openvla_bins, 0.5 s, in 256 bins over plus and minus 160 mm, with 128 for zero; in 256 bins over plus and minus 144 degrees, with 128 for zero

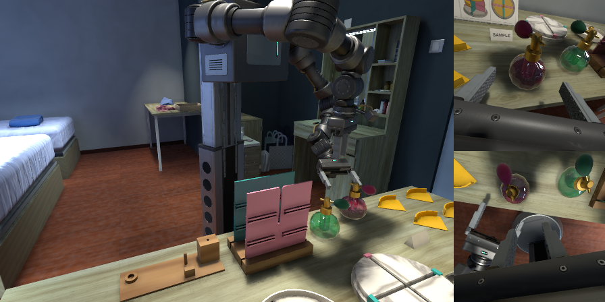R 365 8 804, 2 96 29, -72 21 -66, 41. L 421 123 899, 6 63 -78, -100 3 -5, 102. Base. Camera 462, -1 -96 -29

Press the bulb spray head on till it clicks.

128 128 128 128 128 128 94 127 111 140 128 128 128 237 128 128 128
